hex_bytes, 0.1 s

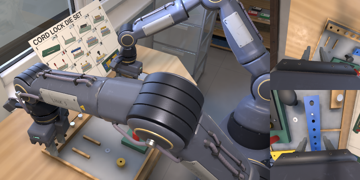R -34 685 777, -4 100 -9, -90 0 44, 57. L -210 580 417, 0 100 0, 25 0 97, 32. Base. Camera 740, 0 67 74, 100 0 0

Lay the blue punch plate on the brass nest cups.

80680084B8008008007C0800800800800800800B5D800800800
